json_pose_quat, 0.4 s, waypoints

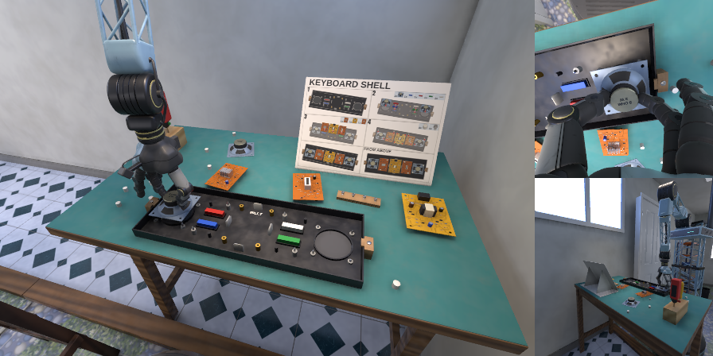R 428 88 70, 1 0 -100, 4 100 0, 43, tips 0 -34 175, 30 95 176, 0 33 178, -30 95 176. Base. Camera 87 -413 523, 69 41 -60, 48 -88 -4
{"arm": {"position": [0.428, 0.088, 0.070], "rotation": [0.004, 0.019, 1.000, 0.002], "gripper": 0.043, "thumb": [0.000, -0.034, 0.175], "index": [0.030, 0.095, 0.176], "middle": [0.000, 0.033, 0.178], "ring": [-0.030, 0.095, 0.176]}, "base": [0.000, 0.000, 0.000]}

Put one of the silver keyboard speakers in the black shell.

{"arm": {"position": [0.426, 0.087, 0.051], "rotation": [0.009, 0.019, 1.000, 0.014], "gripper": 0.028, "thumb": [0.000, -0.020, 0.172], "middle": [0.000, 0.011, 0.171]}}
